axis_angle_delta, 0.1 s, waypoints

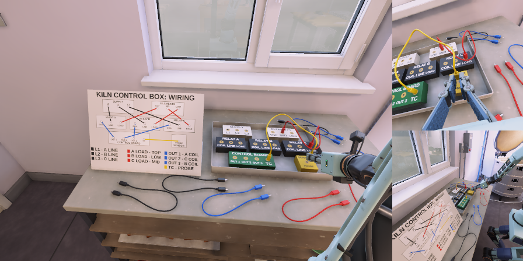R 505 -235 82, 76 1 -65, 0 -100 0, 11. Base. Camera 5 142 589, 77 6 -63, 8 -100 0

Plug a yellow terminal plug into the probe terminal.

position: 0.0 0.0 -0.9; rotation: 0.98 0.20 -0.02 0.5; gripper: 0.0
base: 0.0 -0.1 0.0
